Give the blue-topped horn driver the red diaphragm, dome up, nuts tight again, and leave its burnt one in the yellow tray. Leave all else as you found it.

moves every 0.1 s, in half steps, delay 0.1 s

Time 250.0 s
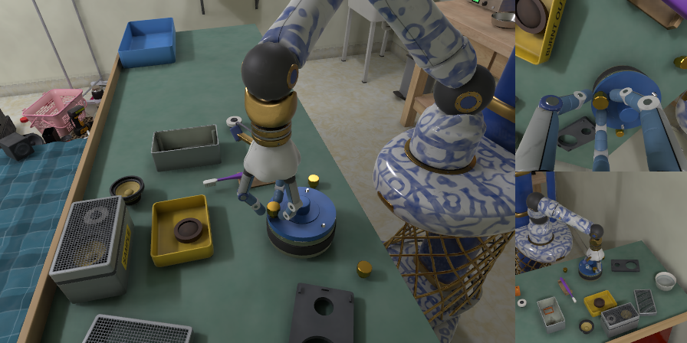C541 R502611357500600500598500520030t500477647i520512646m480511646e547528421

Rt500505500i496497500m503498500
R500500500500502500500
R500500500500504500500t500501500i496497500m503498500
R500500500500506500500t500499500i496498500m503498501
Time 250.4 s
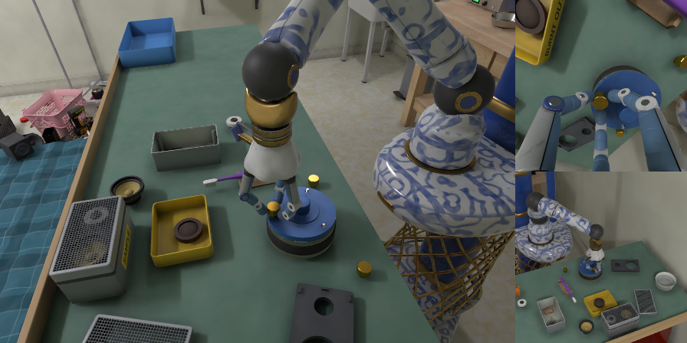C541 R502611357500600500598500519023t500480647i517509647m483510646e547527421

R500500500500514500500i499500500m503498501
R500500500500552500500t500501500i499500500m500501500
R500500500500592500500t500507497i492496496m507496496
R500500500500612498500t500512495i485492492m513492492
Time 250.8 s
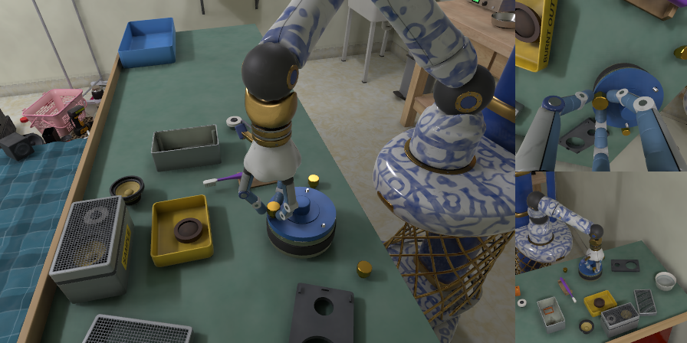C541 R502611357500600500600500491023t500479647i516509647m484510647e550525418

R500500500500616498500t500516492i480489488m518488488
R498498500502616498500
R500498500502616498500m517488489e517488476
R500498500500616498500
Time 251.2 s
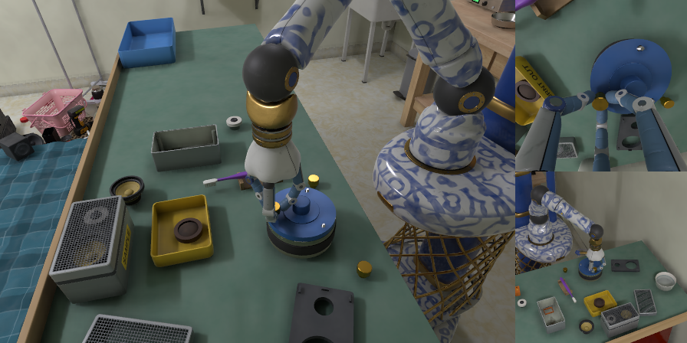C541 R502611357500600500559500419019t500482646i514508646m486510646e554521413

R500498502500616498500m516487490
R500498502502616498500
R500498502502616498500
R502498502500616500500
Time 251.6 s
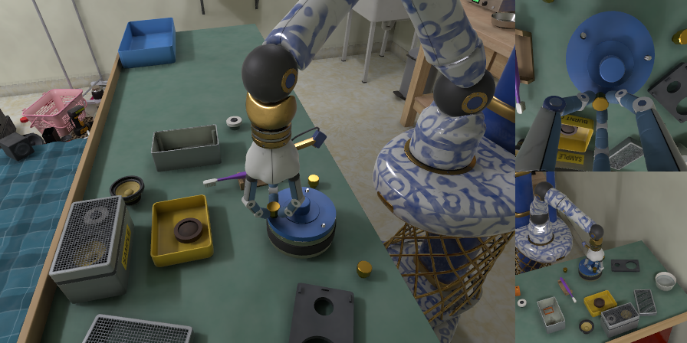C541 R502611357500600500477500403019t500482646i514508646m486510646e558519407

R502498502500616500500
R502500500500616498500
R502500500500616498500e508498485
R502498502502616498500
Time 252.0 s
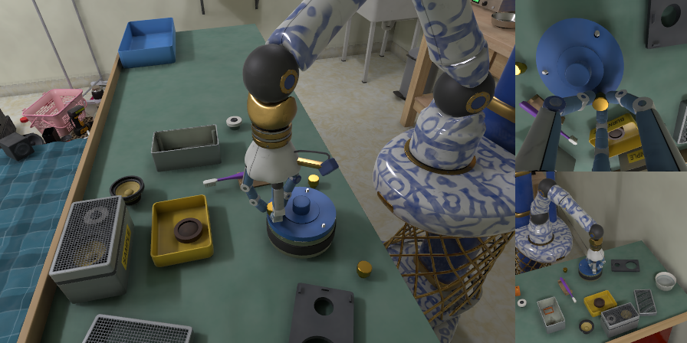C541 R502611357500600500411500455019t500482646i514508646m486510646e561518403

R502500500500616498500
R502500500500616498500
R504500501500616498500i481491489
R502500500500616498500
